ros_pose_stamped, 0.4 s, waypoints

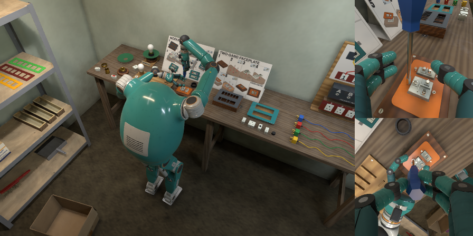R 499 63 1044, 2 -2 -100, -62 -79 0, 15, tips 0 -17 145, 12 14 146, -12 16 146. L 491 67 915, 37 -87 -33, -92 -39 -1, 49, tips 0 34 145, 12 -33 146, -12 -32 146. Base. Camera -874 -666 2171, 59 34 -73, 50 -87 0
right_pose: {position: {x: 0.4992, y: 0.0633, z: 1.0444}, orientation: {x: 0.945, y: -0.327, z: 0.014, w: 0.005}}
right_gripper: {position: 0.0147}
right_thumb: {thumb_x: 0.0000, thumb_y: -0.0166, thumb_z: 0.1449}
right_index: {index_x: 0.0115, index_y: 0.0143, index_z: 0.1461}
right_middle: {middle_x: -0.0115, middle_y: 0.0161, middle_z: 0.1460}
left_pose: {position: {x: 0.4907, y: 0.0672, z: 0.9147}, orientation: {x: 0.680, y: -0.452, z: 0.483, w: 0.316}}
left_gripper: {position: 0.0492}
left_thumb: {thumb_x: 0.0000, thumb_y: 0.0337, thumb_z: 0.1453}
left_index: {index_x: 0.0115, index_y: -0.0328, index_z: 0.1463}
left_middle: {middle_x: -0.0115, middle_y: -0.0324, middle_z: 0.1460}
base: {forward: 0.0000, left: 0.0000, turn_left: 0.000}

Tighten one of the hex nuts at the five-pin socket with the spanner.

right_pose: {position: {x: 0.4981, y: 0.0630, z: 1.0401}, orientation: {x: 0.942, y: -0.336, z: 0.014, w: 0.005}}
right_gripper: {position: 0.0011}
right_thumb: {thumb_x: 0.0000, thumb_y: -0.0048, thumb_z: 0.1405}
right_index: {index_x: 0.0115, index_y: 0.0074, index_z: 0.1440}
right_middle: {middle_x: -0.0115, middle_y: 0.0040, middle_z: 0.1413}
left_pose: {position: {x: 0.4909, y: 0.0675, z: 0.9147}, orientation: {x: 0.685, y: -0.449, z: 0.482, w: 0.312}}
left_gripper: {position: 0.0491}
left_thumb: {thumb_x: 0.0000, thumb_y: 0.0338, thumb_z: 0.1453}
left_index: {index_x: 0.0115, index_y: -0.0324, index_z: 0.1463}
left_middle: {middle_x: -0.0115, middle_y: -0.0325, middle_z: 0.1459}
base: {forward: -0.0004, left: -0.0008, turn_left: 0.000}
